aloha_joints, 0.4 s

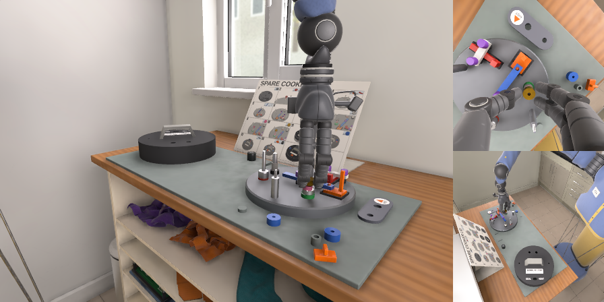R joints 117 40 -131 106 -64 13 -82, 749 -303 79, -2 -3 -100, -60 -80 4, 23, tips 0 -24 177, 15 22 179, -15 22 178. Torso joints 716. Base. Camera 362 -701 278, 43 86 -27, 89 -45 -1
[2.041, 0.692, -2.293, 1.852, -1.123, 0.230, -1.424, 0.15, 0.000, -0.024, 0.177, 0.015, 0.022, 0.179, -0.015, 0.022, 0.178, 0.716, 0.000, 0.000, 0.000]

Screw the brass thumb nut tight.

[2.093, 0.666, -2.376, 1.881, -1.044, 0.224, -2.208, 0.15, 0.000, -0.024, 0.177, 0.015, 0.023, 0.179, -0.015, 0.022, 0.178, 0.715, 0.000, 0.000, 0.000]
